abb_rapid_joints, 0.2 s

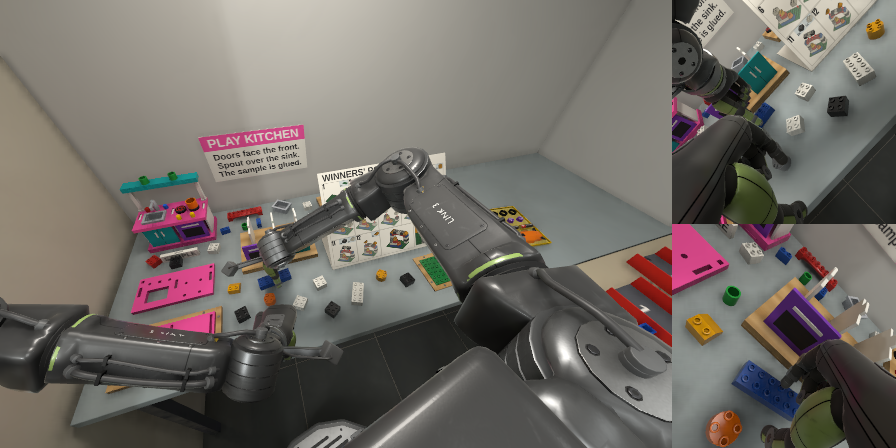R joints 86 22 -121 89 48 -54 95, 533 -93 830, -10 0 -99, 99 -7 -10, 27, tips 15 18 125, 15 77 126, 6 43 74, -10 40 66, -22 39 60. L joints 85 8 -116 124 32 -78 104, 322 -60 890, 0 1 -100, -89 45 0, 27, tips 15 -18 125, 15 -76 125, 6 -44 74, -10 -40 66, -22 -39 60. Torso joints 466. Base. Camera 95 -42 1438, 62 -36 -70, -50 -87 0
T_ROB_R: MoveAbsJ [86.2,22.4,-121.0,89.5,48.3,-54.3,94.7], vmax, fine, tool0;
T_ROB_R: g_MoveTo 27.4;
T_ROB_R: Set_thumb [14.7,17.8,124.7];
T_ROB_R: Set_index [14.6,77.0,126.1];
T_ROB_R: Set_middle [6.0,43.3,74.3];
T_ROB_R: Set_ring [-10.0,39.9,66.3];
T_ROB_R: Set_little [-21.6,39.1,59.6];
T_ROB_L: MoveAbsJ [84.9,8.2,-116.0,124.0,32.0,-77.6,103.8], vmax, fine, tool0;
T_ROB_L: g_MoveTo 26.9;
T_ROB_L: Set_thumb [14.8,-17.9,124.7];
T_ROB_L: Set_index [15.1,-75.8,125.4];
T_ROB_L: Set_middle [6.2,-43.9,73.8];
T_ROB_L: Set_ring [-9.9,-39.9,66.2];
T_ROB_L: Set_little [-21.5,-39.1,59.6];
Set_torso [466.1];
Set_base [0.0,0.0,0.0];

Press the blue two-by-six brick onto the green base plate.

T_ROB_R: MoveAbsJ [86.6,22.4,-121.3,89.5,43.6,-54.5,97.7], vmax, fine, tool0;
T_ROB_R: g_MoveTo 26.7;
T_ROB_R: Set_thumb [14.4,17.9,124.3];
T_ROB_R: Set_index [14.3,76.5,126.1];
T_ROB_R: Set_middle [5.9,43.3,74.9];
T_ROB_R: Set_ring [-10.1,40.0,65.6];
T_ROB_R: Set_little [-21.4,39.1,59.7];
T_ROB_L: MoveAbsJ [85.2,8.2,-115.8,124.2,32.3,-77.7,103.7], vmax, fine, tool0;
T_ROB_L: g_MoveTo 27.0;
T_ROB_L: Set_thumb [14.4,-17.9,124.3];
T_ROB_L: Set_index [15.5,-76.2,125.3];
T_ROB_L: Set_ring [-10.2,-40.0,66.7];
T_ROB_L: Set_little [-21.2,-39.1,60.3];
Set_torso [464.0];
